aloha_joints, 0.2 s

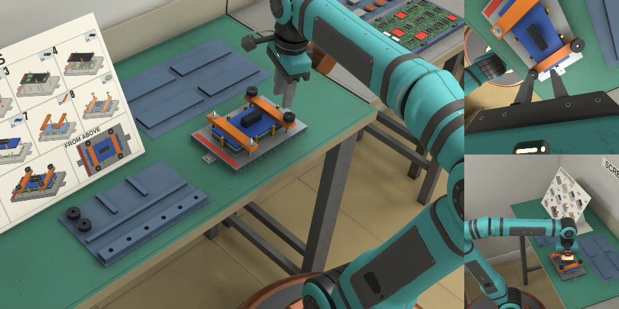R joints 9 -27 123 0 84 96, 381 -49 99, 0 0 -100, 97 -25 0, 34. Camera -451 742 984, 57 -46 -68, -58 -81 6
[0.154, -0.465, 2.146, 0.002, 1.464, 1.673, 0.31]

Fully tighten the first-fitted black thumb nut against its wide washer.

[0.144, -0.448, 2.133, 0.001, 1.452, 1.116, 0.31]
